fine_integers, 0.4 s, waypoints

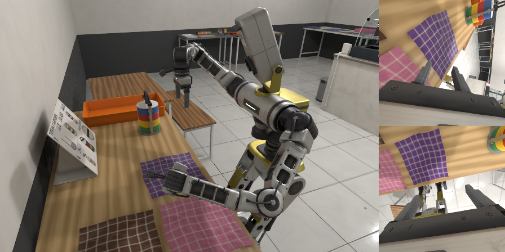R 347 -206 332, 0 0 -100, 0 -100 0, 110. L 476 79 136, -21 -76 -61, -59 -40 70, 50. Base. Camera 673 785 760, -30 -83 -48, -94 34 0
34724,-20578,33185,31409,7,12,11000,47647,7859,13612,20770,-8145,1083,4960,0,0,0

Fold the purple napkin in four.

34705,-20612,33122,31417,1,0,11000,48485,685,13597,21163,-13982,774,4960,4,-1,-2
